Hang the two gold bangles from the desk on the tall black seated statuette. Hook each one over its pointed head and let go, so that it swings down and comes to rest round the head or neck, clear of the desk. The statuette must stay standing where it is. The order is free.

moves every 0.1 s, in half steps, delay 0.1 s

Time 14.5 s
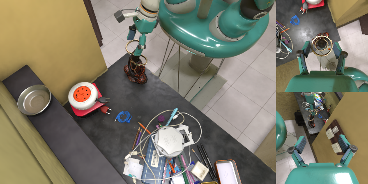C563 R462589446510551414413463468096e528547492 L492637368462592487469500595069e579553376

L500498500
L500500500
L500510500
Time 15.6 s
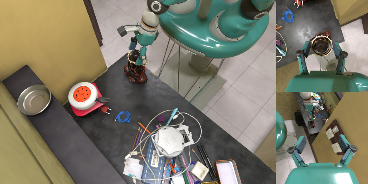C563 R462589446510551414413463468096e528547492 L492653368462592487469500595069e572558373

L503502501
L501498502
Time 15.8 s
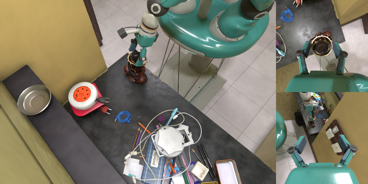C563 R462589446510551414413463468096e528547492 L492654368462592487469500595069e572558373

hold
hold
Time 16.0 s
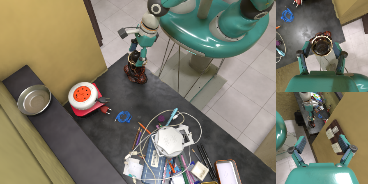C563 R463589446510551414413463468096e528547492 L492654368462592487469500595069e572558373

hold
hold
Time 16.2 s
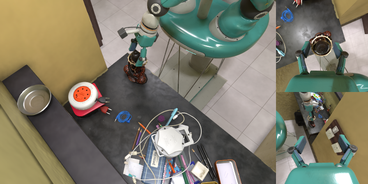C563 R463589446510551414413463468096e528547492 L492654368462592487469500595081e572558373

hold
hold
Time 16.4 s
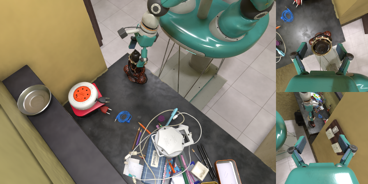C563 R463589446510551414413463468096e528547492 L492654368462592487469500595088e572558373

L502486499500500500508
L503472501
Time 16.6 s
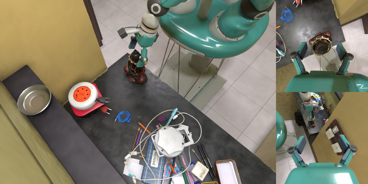C563 R463589446510551414413463468096e528547492 L492654368462592487469500595088e572558373

L511450504
L520434506
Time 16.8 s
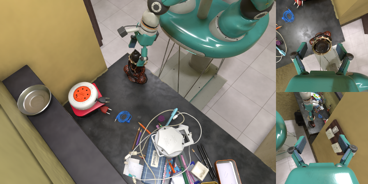C563 R462589446510551414413463468096e528547492 L492652368462592487469500595088e573557374

L533424509
L542422513
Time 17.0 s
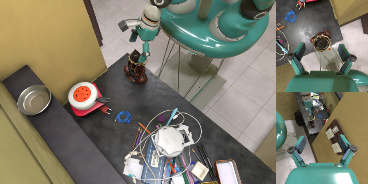C563 R462589446510551414413463468096e528547492 L495643369462592487469500595096e581552376

L546428514
L545440512
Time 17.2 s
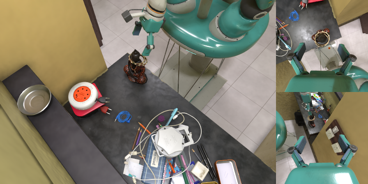C563 R463589446510551414413463468096e528547492 L500635370462592487469500595096e589550377

L534456511
L521472508
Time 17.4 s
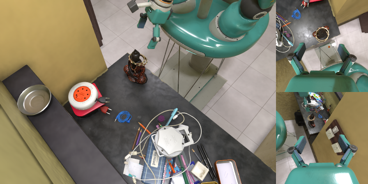C563 R463589446510551414413463468096e528547492 L503630371462592487469500595096e592549378

L511486504
hold
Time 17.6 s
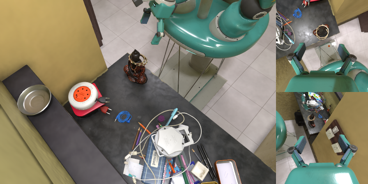C563 R463589446510551414413463468096e528547492 L506627372462592487469500595096e595548378

hold
hold
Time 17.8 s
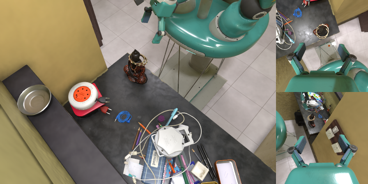C563 R463589446510551414413463468096e528547492 L506626372462592487469500595096e596548378

hold
hold
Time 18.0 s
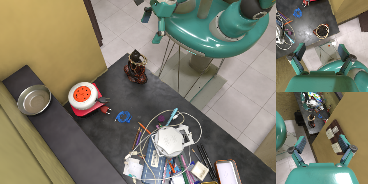C563 R463589446510551414413463468096e528547492 L506626372462592487469500595096e596548378

hold
hold
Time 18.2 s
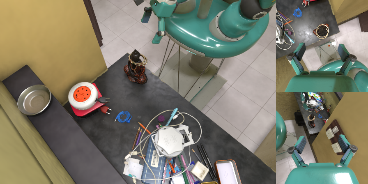C563 R463589446510551414413463468096e528547492 L506626372462592487469500595096e596548378

hold
hold
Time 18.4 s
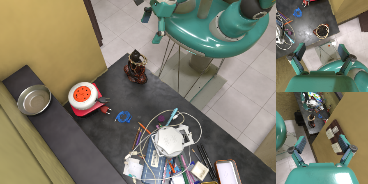C563 R463589446510551414413463468096e528547492 L506626372462592487469500595096e596548378

done
